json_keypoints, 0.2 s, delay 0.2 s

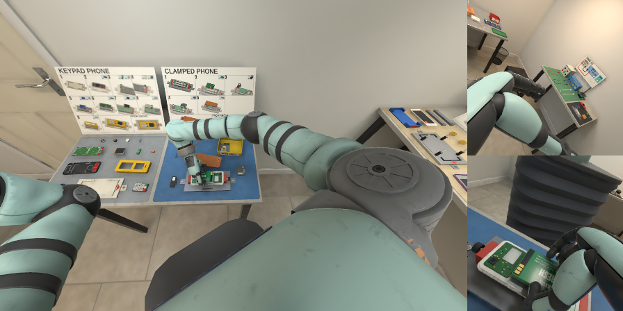R 377 -100 894, -23 -35 -91, -88 47 4, 26, tips 14 14 91, 14 66 92, 5 38 52. L 354 491 1366, 74 66 -17, 68 -70 21, 81, tips 13 10 103, 18 -89 104, 3 -89 105. Base. Head -31 53. Camera 78 -38 1459, 48 -31 -82, -51 -86 2
{"right": {"points": [404.9, -58.3, 1003.1, 397.3, -111.2, 893.3, 357.2, -89.7, 895.1], "thumb": [14.2, 13.8, 91.2], "index": [14.0, 66.0, 92.3], "middle": [5.3, 38.0, 52.5]}, "left": {"points": [265.4, 412.4, 1386.3, 387.7, 455.6, 1376.6, 319.7, 526.4, 1355.2], "thumb": [12.7, 10.3, 103.3], "index": [17.8, -89.0, 104.3], "middle": [3.4, -89.5, 105.3]}, "base": [0.0, 0.0, 0.000], "head": [-0.538, 0.924]}

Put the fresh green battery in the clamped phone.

{"right": {"points": [405.3, -58.5, 995.6, 392.0, -107.2, 885.7, 364.4, -93.1, 887.1], "thumb": [13.2, 19.8, 89.2], "index": [14.0, 58.0, 90.3], "middle": [5.3, 37.5, 52.9]}, "left": {"points": [265.4, 412.4, 1386.3, 387.8, 455.7, 1376.6, 319.7, 526.5, 1355.2]}}
